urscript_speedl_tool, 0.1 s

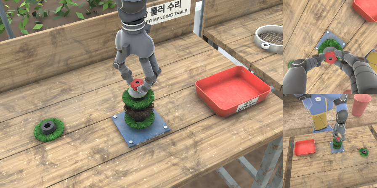R -34 561 680, 0 100 1, 86 0 -51, 22, tips 0 -23 176, 15 21 176, -15 21 177. Base. Camera 746, -3 67 74, 100 4 0

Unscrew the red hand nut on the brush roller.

speedl(in_tool([-0.003, -0.004, -0.002, 0.00, 0.00, -2.01]), a=5)
rq_move(243)
set_thumb([0.000, 0.000, 0.000])
set_index([0.000, 0.000, 0.000])
set_middle([0.000, 0.000, 0.000])
set_base([0.000, 0.000, 0.00])
